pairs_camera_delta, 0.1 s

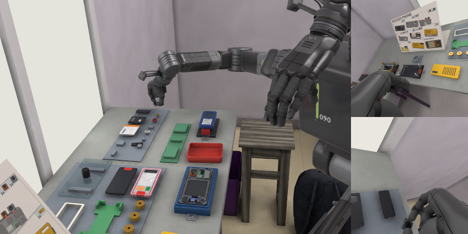R -73 -48 1497, 7 89 45, -51 -35 79, 6, tips 18 32 107, 18 61 108, 6 45 63, -10 42 56, -22 42 51. L 221 -19 712, 7 89 45, 84 -30 46, 96, tips 15 12 123, 21 -106 124, 4 -106 125, -13 -107 122, -28 -104 102. Base. Camera 660, -7 -89 -45

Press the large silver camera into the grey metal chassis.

R: position x=+0 y=-3 z=-3 rotation rx=-0.1 ry=-0.6 rz=-0.3 grip=-6 thumb thumb_x=+0 thumb_y=+7 thumb_z=-4 index index_x=+2 index_y=-7 index_z=-4 middle middle_x=+0 middle_y=+0 middle_z=+0 ring ring_x=+0 ring_y=+0 ring_z=+0 little little_x=+0 little_y=+0 little_z=+0 | L: position x=+0 y=+0 z=+0 rotation rx=+0.0 ry=+0.0 rz=+0.1 | base forward=+0 left=+0 turn_left=+0.0
